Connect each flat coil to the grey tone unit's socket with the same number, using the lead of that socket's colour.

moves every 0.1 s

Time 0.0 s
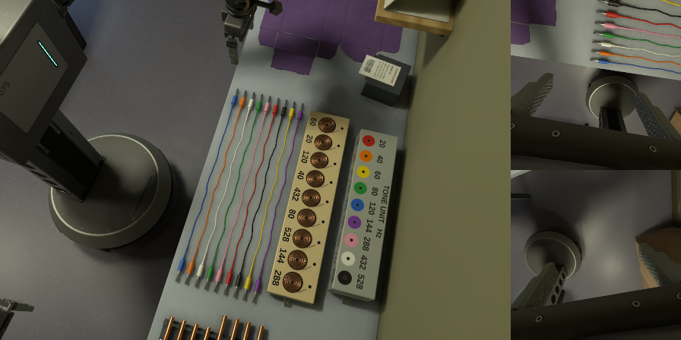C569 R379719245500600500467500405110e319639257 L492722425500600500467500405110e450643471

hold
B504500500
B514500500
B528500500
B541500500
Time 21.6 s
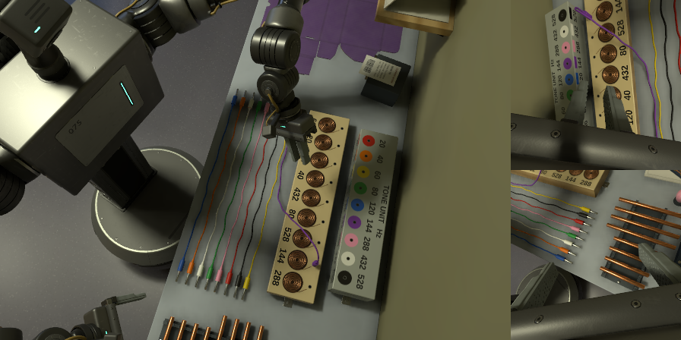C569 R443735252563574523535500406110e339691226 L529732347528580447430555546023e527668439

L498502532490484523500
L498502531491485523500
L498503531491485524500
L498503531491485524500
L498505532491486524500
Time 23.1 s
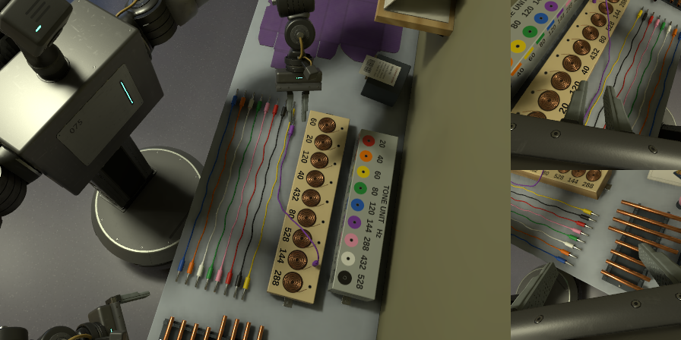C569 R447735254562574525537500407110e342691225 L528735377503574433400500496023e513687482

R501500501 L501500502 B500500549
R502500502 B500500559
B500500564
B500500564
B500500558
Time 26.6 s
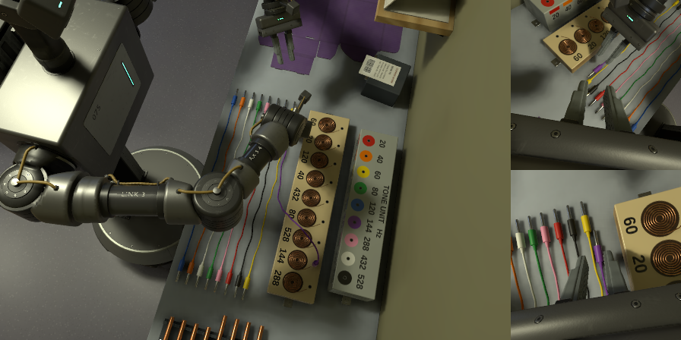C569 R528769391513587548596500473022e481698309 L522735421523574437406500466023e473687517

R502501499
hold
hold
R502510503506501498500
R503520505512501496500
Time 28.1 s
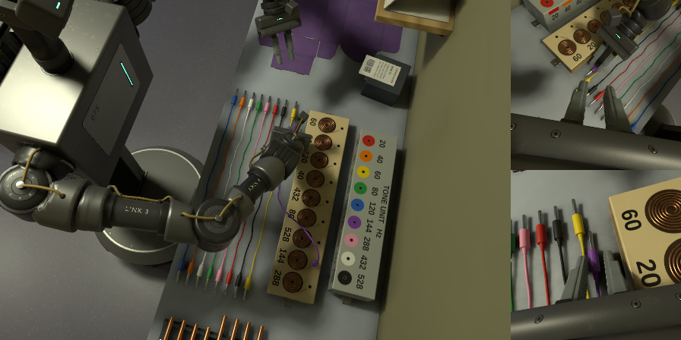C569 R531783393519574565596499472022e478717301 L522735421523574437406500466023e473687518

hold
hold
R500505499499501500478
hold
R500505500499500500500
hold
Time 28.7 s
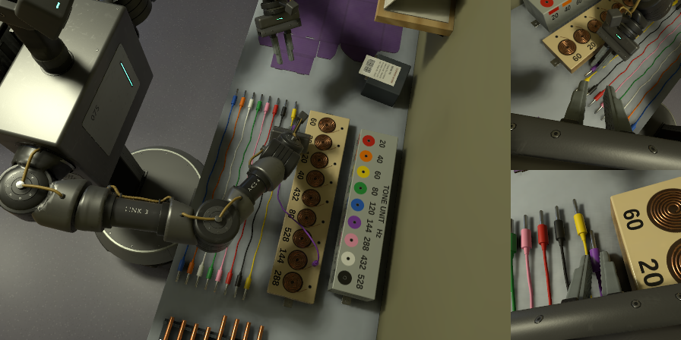C569 R531783393519573565596500472013e478717301 L522735421523574437406500466023e473687518

hold
hold
R503496498
R503479496498500499500e503479495
R505463491495497497500
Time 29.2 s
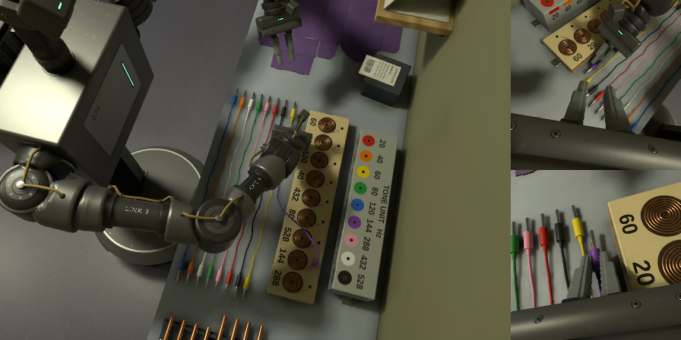C569 R532778392520574564596498472013e479714300 L522735421523574437406500466023e473687518

R507455482490492495500
R509459473486488492500
R512467468482486491500
R515475465481485490500
R516477464480484489500
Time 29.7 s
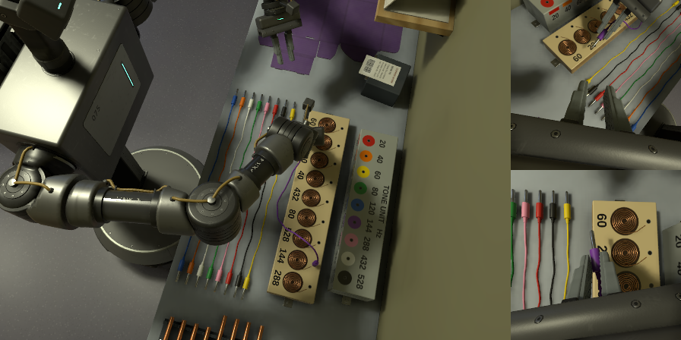C569 R537761377519586546598480497013e480691301 L522735421523574437406500466023e473687517

R515479463480484489500
R515478464480484489500
R516479464480484489500
R516480464480484489500
R517481464480484488500
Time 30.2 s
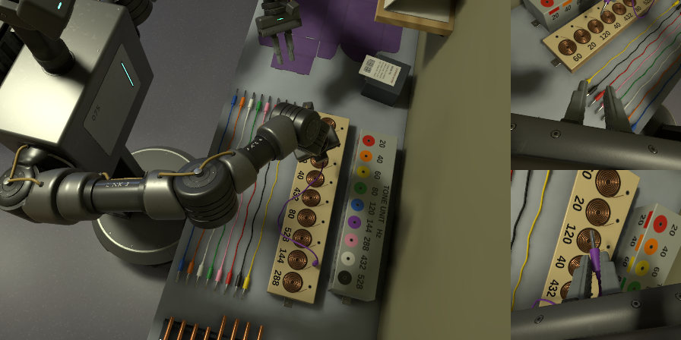C569 R545750359527594521588467533013e478674306 L522735421523574437406500466023e473687517

R517481464480484488500
R517482464480484489500e492475507
R517483464480484489500
R517483464480485489500
R516484465480485488500
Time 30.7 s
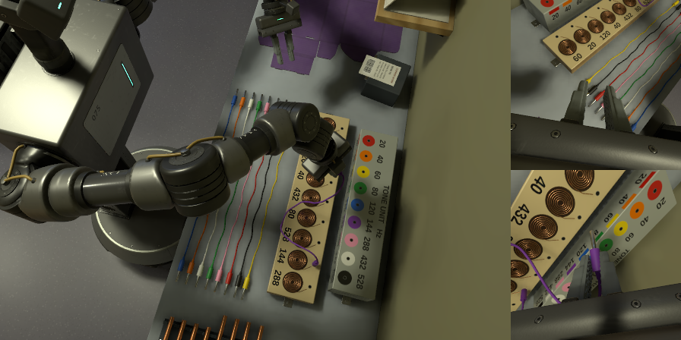C569 R554742341543590499568469567013e475662308 L522735421523574437406500466023e473687517

R517484465480484488500
R517485465480484489500
R517485465481484489500e496493486
R517487466481484489500e498500479
R517495466481485489500e501509475
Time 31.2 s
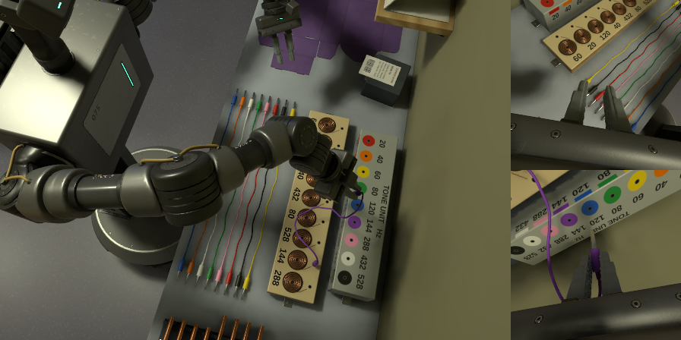C569 R562735324562577485540486590013e472657303 L522735421523574437406500466023e473687517

R517508467481485489500e503518473
R514525474485488491500e507529474
R509540485491493494500e510540479
R504543494496497497500e509540485
R501535499
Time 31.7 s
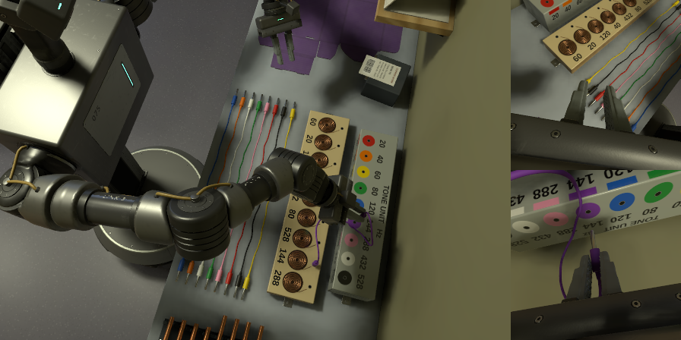C569 R567750315572567481526500597013e476672292 L522735421523574437406500466023e473687518

R500519500
R499508500
hold
hold
hold
R498501501
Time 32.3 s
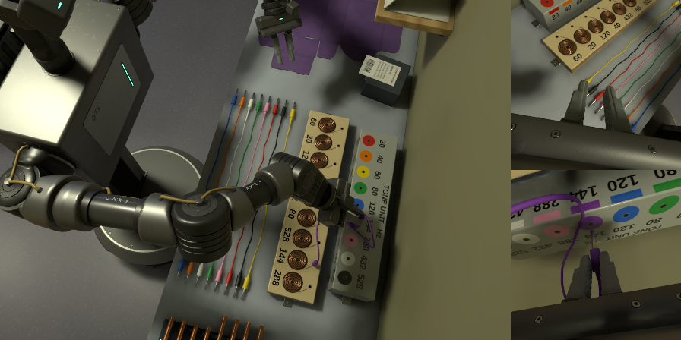C569 R567753315572567481526499597013e477676292 L522735421523574437406500466023e473687517

R497503502500499501500
R498506502
R499508501
R500511500
R500512500
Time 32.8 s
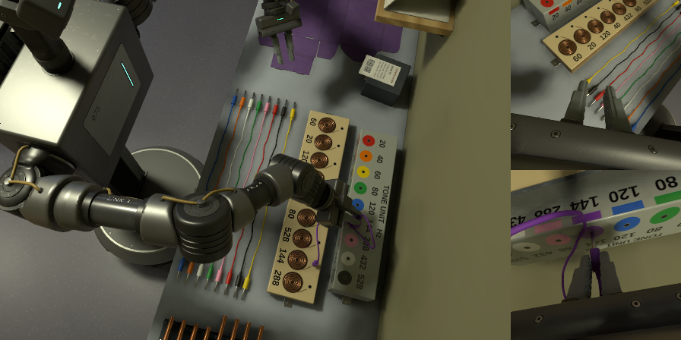C569 R567756315572567481525500597013e477678292 L522735421523574437406500466023e473687517

R500509501
hold
hold
hold
R500510500
R500517500
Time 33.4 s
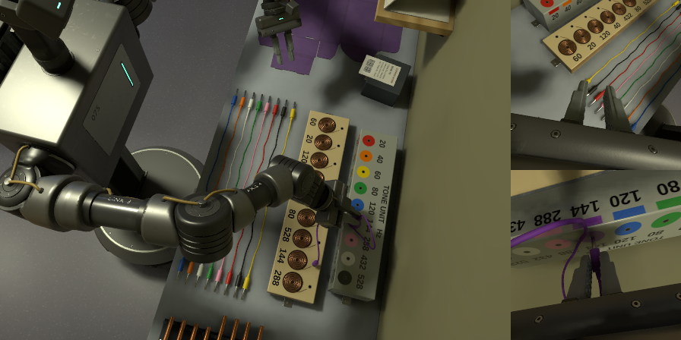C569 R567759315572567481525500597013e477680292 L522735421523574437406500466023e473687517

R500516501
hold
hold
R500510500
hold
R500513500
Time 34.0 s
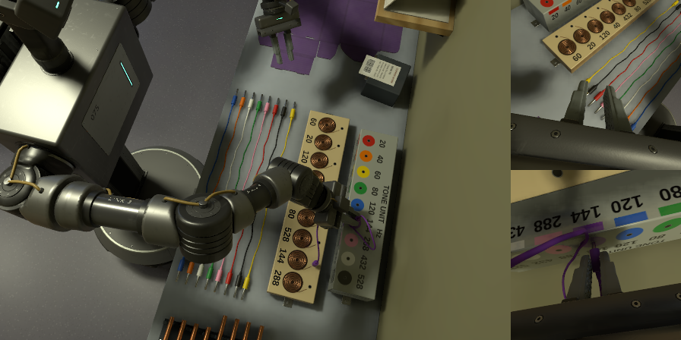C569 R567760315573565481525500597013e478682292 L522735421523574437406500466023e473687518

R500520501501500503500e502517498
R500522501e502521496
R500520500e502515498
hold
hold
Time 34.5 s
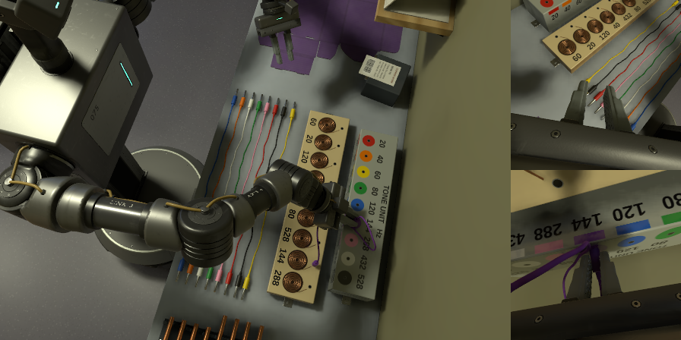C569 R567763315573565481526500597013e478686291 L522735421523574437406500466023e473687517

hold
R500515500
R500517500
hold
R500516500
R500509500
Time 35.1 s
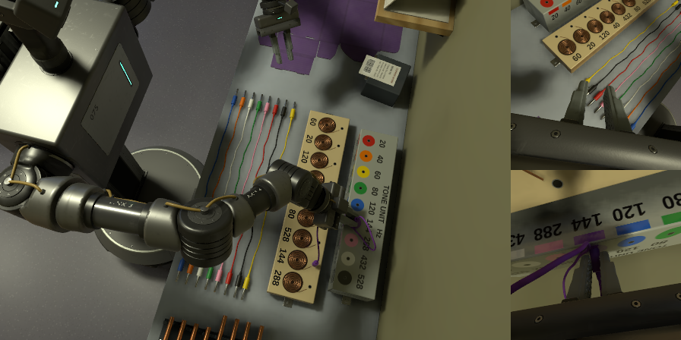C569 R567763315574565481526499597013e478686291 L521735421523574437406501466023e473687518

R500501500
R500500500
R500499500
R500499500500500500500
R500499500500500500500
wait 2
R500500500500500500510
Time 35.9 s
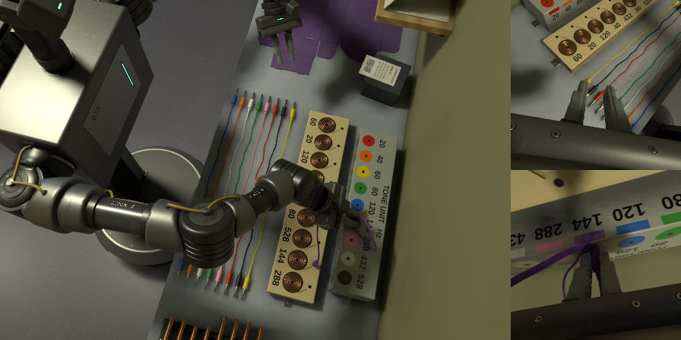C569 R567763315572567481525500597013e478685290 L522735421523574437406500466023e473687517

R500501500
hold
R498500501
R490488503
R482472504
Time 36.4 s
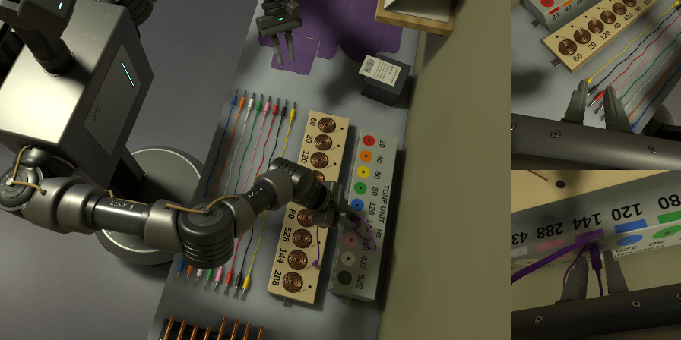C569 R564760316572567481525500597023e478684290 L522735421523574437406500466023e473687517

R478455505
R477447503501501500500e488459492
R473446498507507502500
R468452491514513504500
R466465484519517505500
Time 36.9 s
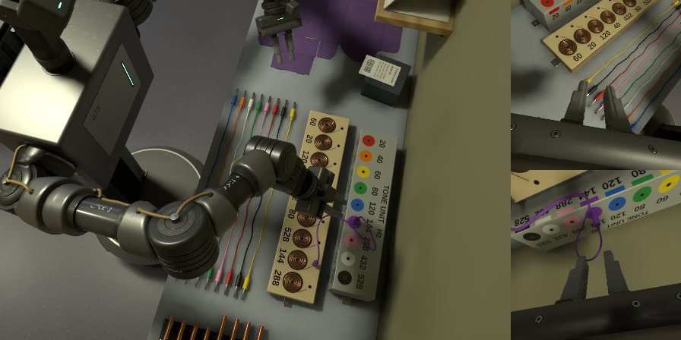C569 R551736315568571482536488593023e471666283 L522735421523574437406500466023e473687517

R467478481521519505500
R468487481522520506500
R469491482522521506500
R468493482522521506500
R468494482522521506500e479497468
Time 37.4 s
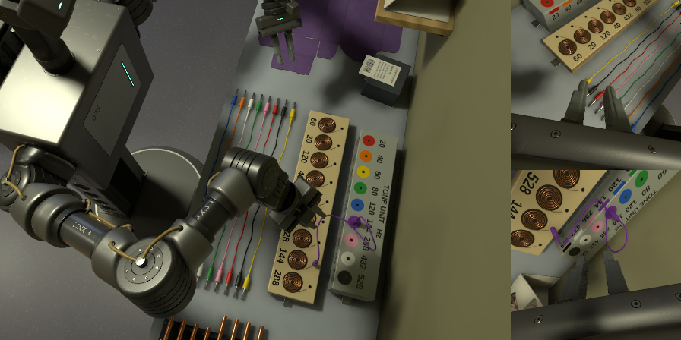C569 R535730307557582490566463565023e462661268 L522735421523574437406500466023e473687517

R468495482522520506500
R468496483522520506500
R469498483522520506500
R470499484522520505500
R470500484522520505500
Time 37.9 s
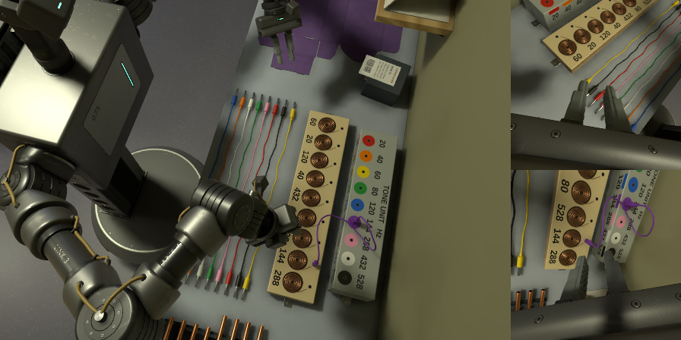C569 R520728298548588504585452522023e449663251 L522735421523574437406500466023e473687518

R470501484522520506500
R470502484523520506500
R470503484522520505500
R471504484522520505500
R473504485521518505500
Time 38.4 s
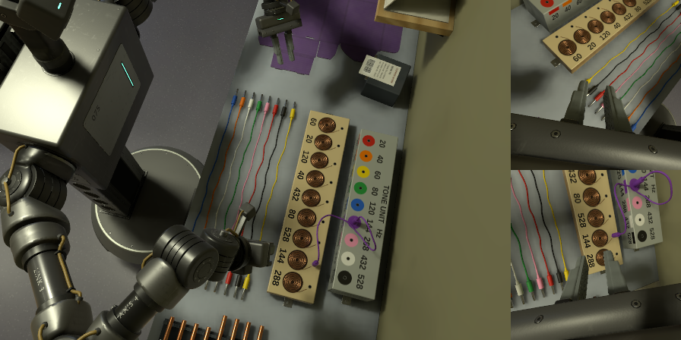C569 R505729291545586522588461473023e432672234 L522735421523574437406500466023e473687518

R482503490514512504500
hold
hold
hold
hold
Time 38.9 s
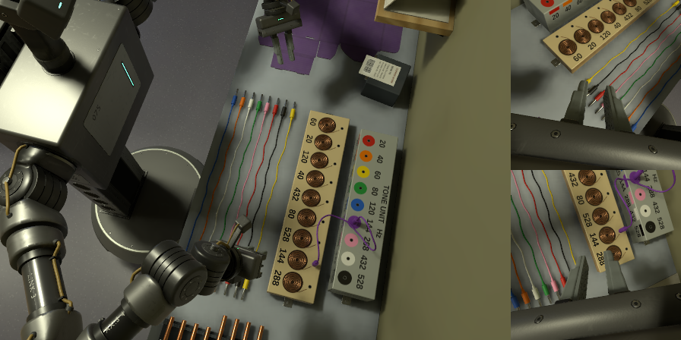C569 R502730289544586526587466464023e426676230 L522735421523574437406500466023e473687518

R505507525501499502500e520496511
R511514550503498504500e540495524
R516519567503497505500e552499532
R518518568503498505500e552501537
R516518567504498505500
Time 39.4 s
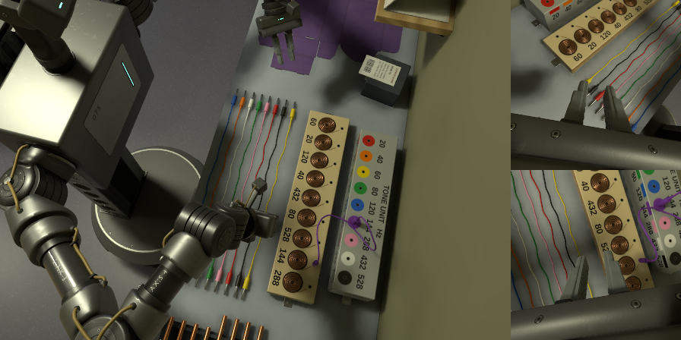C569 R507736312538587531590473465023e444675241 L522735421523574437406500466023e473687517

R514517565504497505500
R514518565504497505500
R515518566504498505500
R516518567504498505500e537510550
R515518566504497505500e533509553
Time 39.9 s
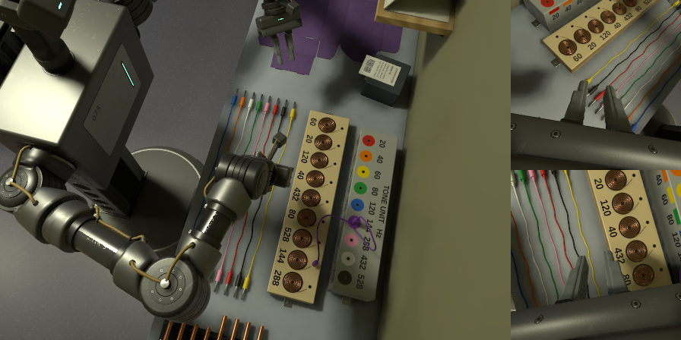C569 R516746348528588539594485468023e466680265 L522735421523574437406500466023e473687517

R515517565504497505500
R514518565504498505500
R515518565504498504500
R515518565503498504500
R516520565503498504500
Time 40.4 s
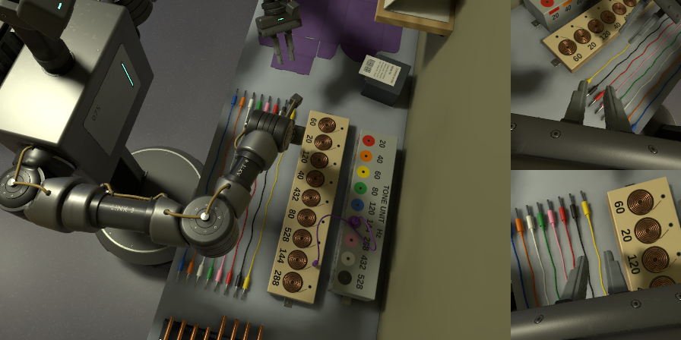C569 R523756381518587545596495472023e479687294 L522735421523574437406500466023e473687517

R515523562503498504500
R515531559503498503500e505521565
R514534552502499502500e500521563
R509524532
R504510512
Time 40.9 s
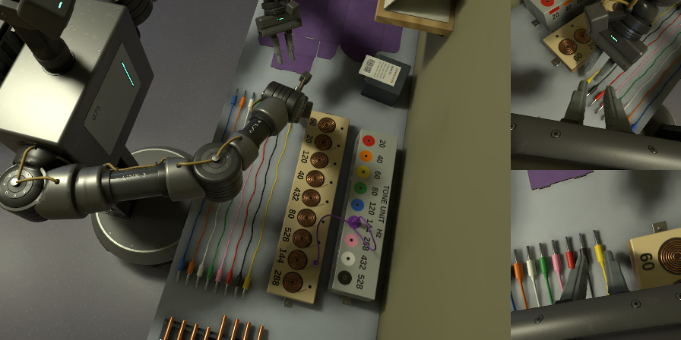C569 R529769405512587548596501474023e481697324 L522735421523574437406500466023e473687517

hold
R500499497
hold
R501506502504499499500
R503517505510498497500
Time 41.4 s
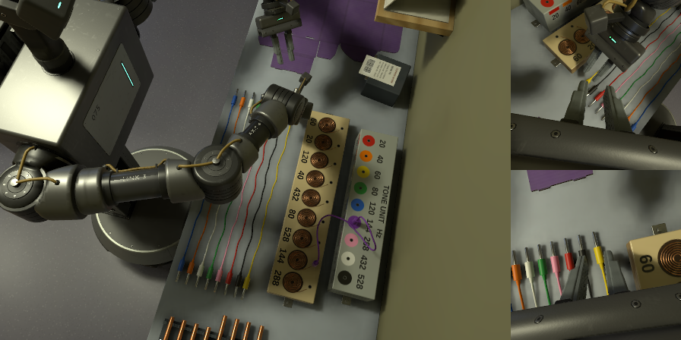C569 R530770406513585551597500474023e481698324 L522735421523574437406500466023e473687517

R503525505514498496500
R503526504514497497500
R502521503510498497500
R501516503505499498500
R500513502502500499500
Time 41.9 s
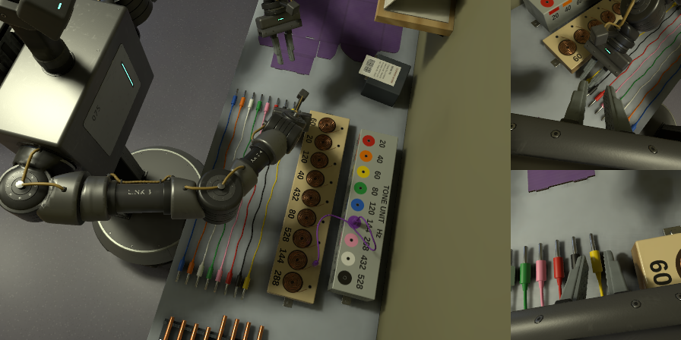C569 R531780407515575565597500477023e480713317 L522735421523574437406500466023e473687517

R500513500501500500500
R500510499
hold
hold
hold
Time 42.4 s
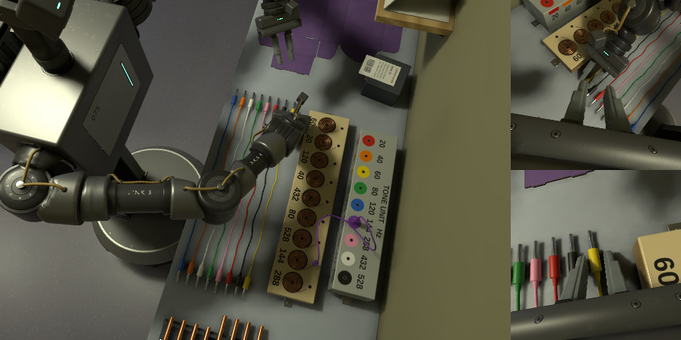C569 R531783408515574566597500477022e480715317 L522735421523574437406500466023e473687517

hold
R500503500499500500478
hold
hold
hold
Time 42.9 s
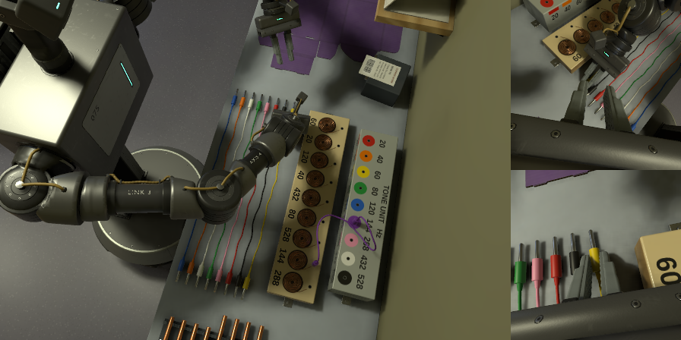C569 R530783408515574566597500478012e480715317 L522735421523574437406500466023e473687517

R502500499
R503484498499500499500
R504466496498499497500
R507456491494495492500e504460492
R511457484490491486500
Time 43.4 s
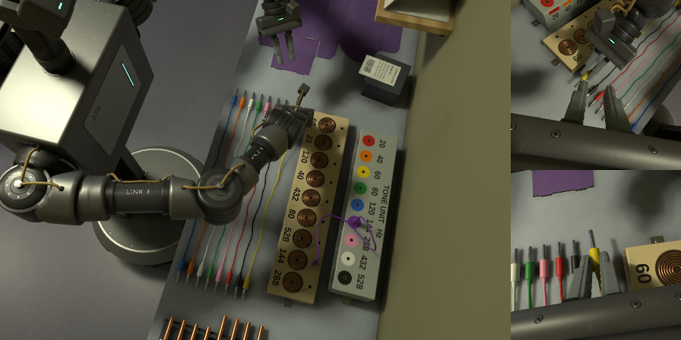C569 R533771405518576562598491482012e481707315 L522735421523574437406500466023e473687517

R516466480487488482500
R518474478486487480500
R519479477485487479500
R519479476485487479500
R519480477484486480500
